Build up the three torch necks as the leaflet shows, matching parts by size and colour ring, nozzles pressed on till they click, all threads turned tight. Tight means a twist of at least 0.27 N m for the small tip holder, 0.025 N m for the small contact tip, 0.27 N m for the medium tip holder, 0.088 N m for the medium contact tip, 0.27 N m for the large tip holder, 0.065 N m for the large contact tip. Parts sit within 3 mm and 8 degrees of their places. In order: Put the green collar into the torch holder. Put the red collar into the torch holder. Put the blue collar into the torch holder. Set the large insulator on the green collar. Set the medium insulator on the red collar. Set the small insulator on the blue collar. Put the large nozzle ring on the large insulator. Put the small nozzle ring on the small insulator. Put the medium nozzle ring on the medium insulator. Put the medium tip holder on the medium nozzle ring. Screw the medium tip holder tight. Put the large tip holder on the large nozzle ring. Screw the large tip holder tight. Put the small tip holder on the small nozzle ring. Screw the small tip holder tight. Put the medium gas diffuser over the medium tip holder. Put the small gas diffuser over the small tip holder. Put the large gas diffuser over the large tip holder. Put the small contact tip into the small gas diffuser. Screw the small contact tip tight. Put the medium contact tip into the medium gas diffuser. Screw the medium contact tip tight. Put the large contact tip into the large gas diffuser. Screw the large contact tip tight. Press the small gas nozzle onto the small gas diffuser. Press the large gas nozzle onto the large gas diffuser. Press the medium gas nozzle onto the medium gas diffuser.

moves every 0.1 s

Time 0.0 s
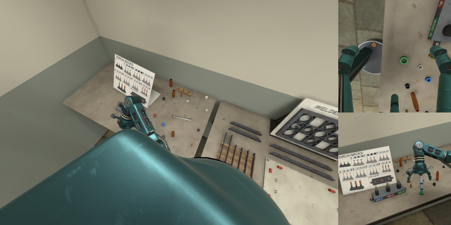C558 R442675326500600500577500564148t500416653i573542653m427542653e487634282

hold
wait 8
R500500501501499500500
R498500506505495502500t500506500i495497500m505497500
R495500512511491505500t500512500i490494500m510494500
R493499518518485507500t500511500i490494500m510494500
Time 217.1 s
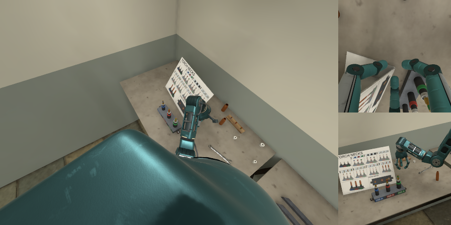C558 R550674339499600500403499474034t500475652i522513652m478513653e518640275

R548510480500503499500
R549511482500503499500
R550510484500502499500
R551509487500502500500
R551510488500503500500
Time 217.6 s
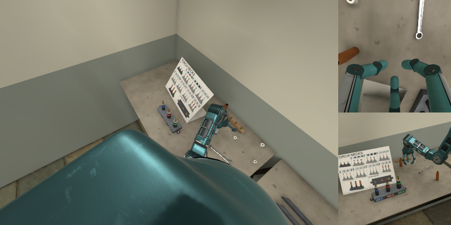C558 R574679331499600500402499478034t500475652i522513652m478513653e528640272

R551511489500503499500
R551511489500502499500
R551512490500502499500
R550514490501502499500
R548517490501502499500
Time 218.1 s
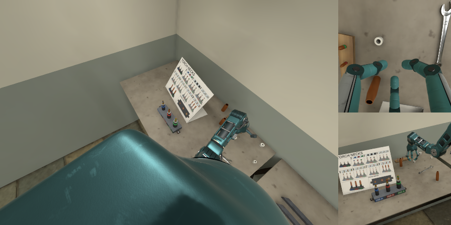C558 R604686324499600500402499483034t500475652i522513652m478513653e542634274

R539518492500502499500
R526517496
R513513498500501499500
R504506500
hold
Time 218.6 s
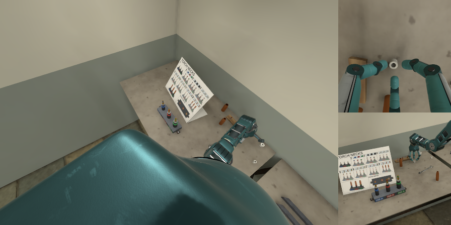C558 R617694321499600499401499485034t500475652i522513652m478513653e550629276

hold
hold
R500508500
R501517501501500499500t500502500i498499500m503498500
R501517501t500504500i496498500m505497500
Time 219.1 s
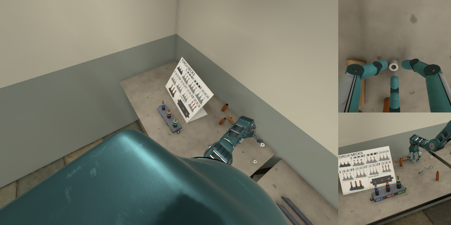C558 R617696321500600500401500485034t500475652i522513652m478513653e550628276

R500512500t500504500
R500506500t500504500i496498500m505497500
Rt500504500i496498500m505497500
Rt500504500i496498500m505497500
Rt500504500i496498500m505497499
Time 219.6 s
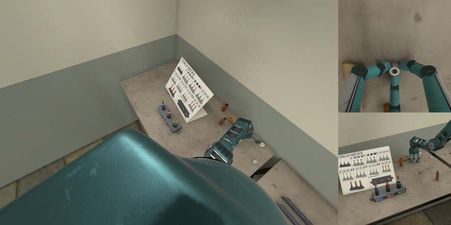C558 R617701322500600500401501485019t500482652i516509652m486508653e551628277

Rt500504500i496498500m505497499
R498495500t500502499i497498498m504498498
R496486501500499500500t500505497i493496496m508496496
R487479505500496500500t500506497i492495495m509495495
R472476510500493500500t500506497
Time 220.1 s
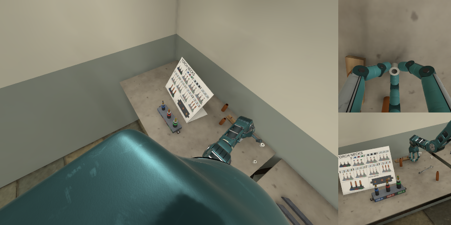C558 R615695322501600501402501483015t500483652i514508652m488507653e548630275

R460477513500491500500
R455479515500489501500i493496497
R453482516499488501500
R452484516499488501500
R453485517500489501500
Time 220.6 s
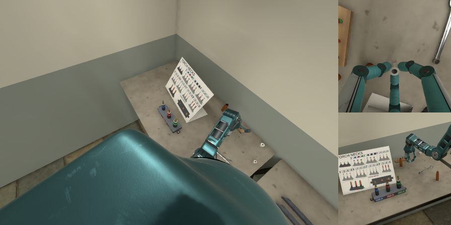C558 R591684330501600500407501463015t500483652i514508652m488507652e534638272

R452485517500489500500
R452486516500488500500
R452486516500488501500
R452486517500489501500
R452486517500489501500
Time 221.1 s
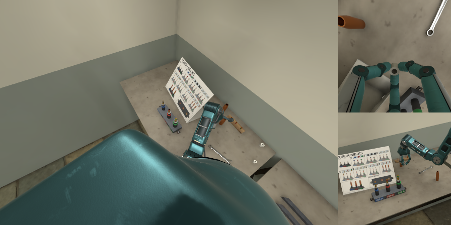C558 R565676340501600501417501444015t500483652i514508652m488507652e524640272

R453486516500488501500
R453486516500488501500
R452486516500489501500
R452485516500489500500
R452486516500488500500
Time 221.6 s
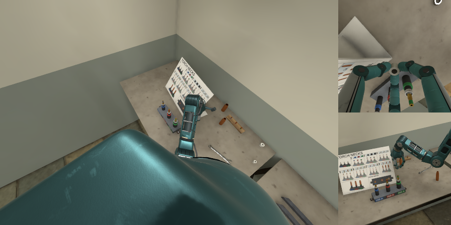C558 R539669348501600501431501428015t500483652i514508652m488507652e516640276

R452486517500488501500
R452486517500488501500
R453488516500488501500
R453491516500489501500
R453493516500489500500
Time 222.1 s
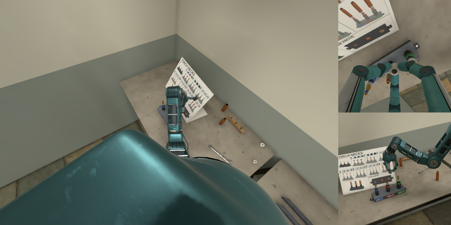C558 R513662357500600501449501414015t500483652i514508652m488507652e507636284

R461498513500491500500
R474505509500494501500
R487507505500496501500
R496504501
hold
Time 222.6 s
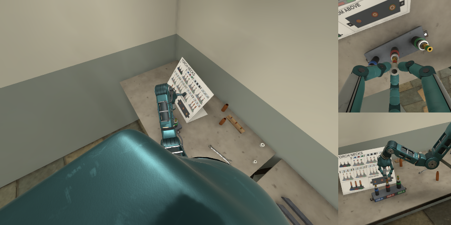C558 R500663362500600500458501409015t500483652i514508652m488507652e502634287

hold
R500501500501500500500
R498504498504500496500t500509496i490493494m511493493
R496507497507500493500t500510495i488492493m513492492
R496508497507500492500i488492493m512492492
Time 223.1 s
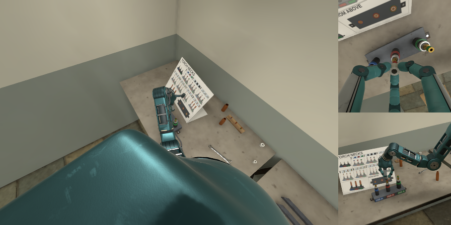C558 R499665361505600506458508409014t500483652i514508652m488507652e501636283

R498507498506500493500i489492494m512492493
R499505499504500496500i489492494m512492493
Ri489492493m512492493
R502501501i489492493m512492493
R503501502i489492494m512492493
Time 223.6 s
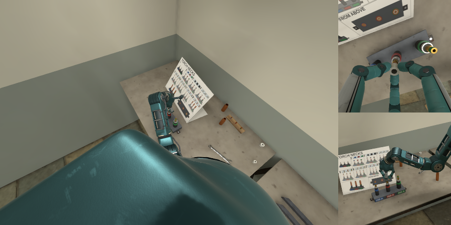C558 R499667361512599512459516410014t500483652i514508651m488507652e500638279

R502501502497500504500i489492494m512492493
R502501501494500506500i489492494m512492493
R502501501496500505500i489492494m511492493
Ri489492494m511492493
Ri489492494m511492493
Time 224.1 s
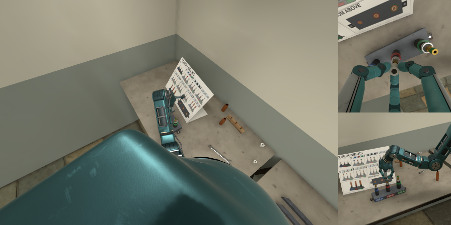C558 R500668361505600507458508409014t500483652i514508651m488507652e501637282

Ri489492494m511492493
Ri490492494m511492493
R500503500499500501500i490492494m511491493
R500505500499500502500i490492494m511491493
R500507500499500502500i490492494m511491493
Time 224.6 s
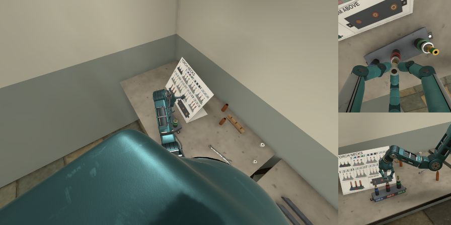C558 R500669362504600506458507409014t500483652i514508651m488507652e502637282

R501509500t500508497i492494496m508493496
R500507500t500503499i497498499m503498499
R500504500t500499500i501500500m499500500
Rt500499500i501501500
Rt500498499i502501499m498501499
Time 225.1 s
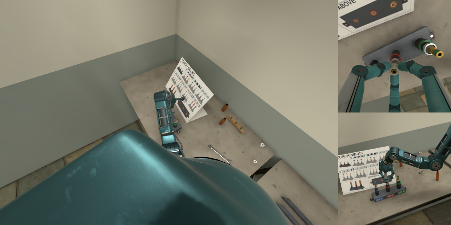C558 R500672362503600505458506409017t500481652i515509652m487507652e502637281

Rt500498500i502501500m498501500
Rt500496500i504502500m494503500
Rm494504501
hold
R500498500
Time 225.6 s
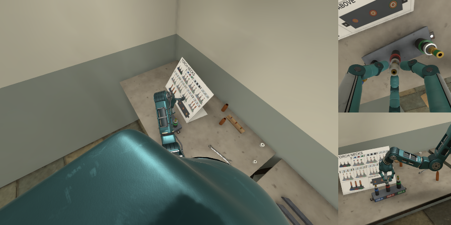C558 R500672362503600505458506409028t500477652i519511652m481511652e502637281

R500490500i501501501
R503483498500501500500
R514483492500504500500
R527487484499508501500
R538494478499511501500
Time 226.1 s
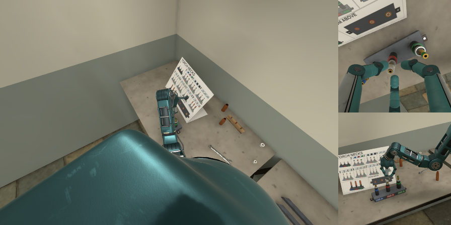C558 R506665358503600505453506412029t500477652i520512653m480511653e504638281

R544500475500512500500
R546505474499512500500
R546507474499513500500
R545508474499513500500
R545508474499513500500
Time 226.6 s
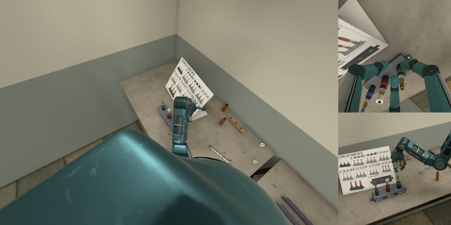C558 R530667344503600504433504426029t500477652i520512653m480511653e512642271

R545509474499512500500
R545509474499512500500
R545509474500513500500
R545508474500513499500
R545508474499513499500
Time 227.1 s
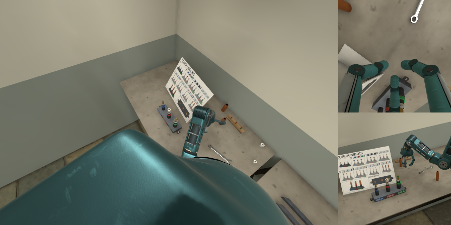C558 R554672330502600502418503443029t500477652i520512653m480511653e518644263

R545509474499513500500
R545509474500512500500
R545509474500512500500
R546509474499513500500
R546508474499513500500
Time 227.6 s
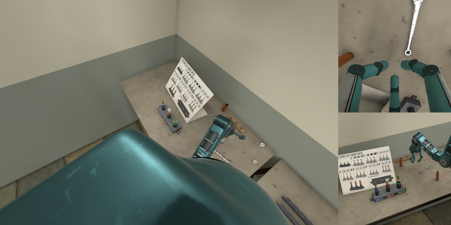C558 R579677315501600501406502465029t500477652i520512653m480511653e524644260

R545508474500513499500
R545508474500512499500
R545508474500512500500
R545509474499513500500
R545509474499513500500
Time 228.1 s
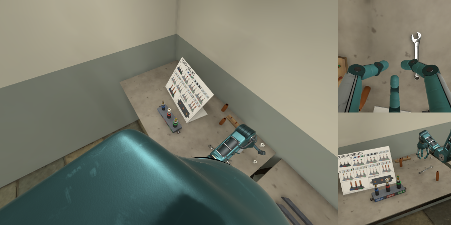C558 R601681302501600501401501485029t500477652i520512653m480511653e535641260

R545509474500513500500
R545510475500512499500
R545511475500512499500
R543514475500512500500
R539516477500511500500
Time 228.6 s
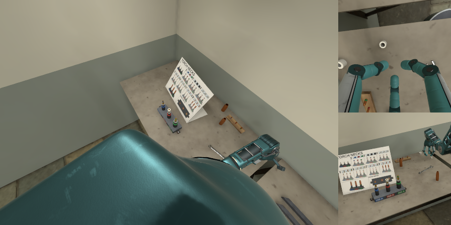C558 R628688286499600501401499511029t500477652i520512653m480511653e551634260

R528517484500508499500
R517515492500505499500
R506509497
R501502500
hold
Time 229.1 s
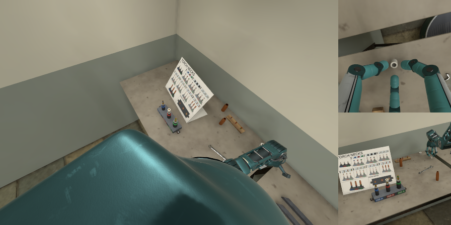C558 R637694281499600500402499520029t500477652i520512653m480511653e558629260

hold
R500509500
R501517500t500502500i497498500m503498500
R500517500t500504500i495497500m505497500
R500512500
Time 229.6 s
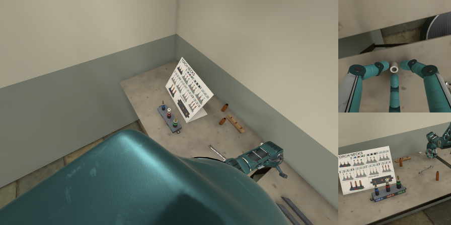C558 R637699281500600500402499519025t500479652i518510653m482510653e559629261

R500506500t500504501i495497500m505497500
Rt500504501i495497500m505497500
Rt500505500i495497500m505497500
Rt500506500i495497500m505497500
R499500501t500503498i497498498m503498498
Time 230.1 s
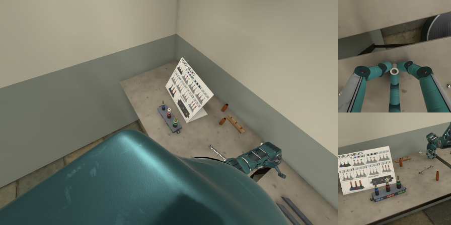C558 R637701281500600500402500519013t500484653i513507654m488507654e560628261

R498492502t500506497i492496495m508496495
R494484504500498500500t500507496i490494494m510495494
R481478513500494500500i491495495
R467478521499491500500
R459481526499489500500
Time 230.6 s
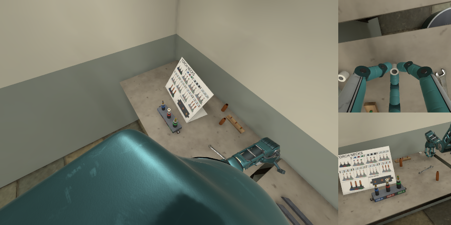C558 R629692287500600500401500512012t500485653i512507653m488507653e551634261

R456484528500488500500
R456487530500487501500
R456489530500487501500
R456489529500488501500
R455490529500488501500
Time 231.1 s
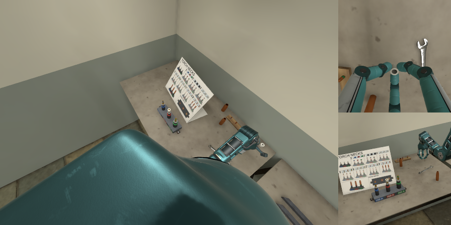C558 R607685301501600500400501491012t500485653i512507653m488507653e536641261

R455490530500487501500
R455490530500487501500
R456489530500487501500
R456490529500487501500
R456490529501488501500
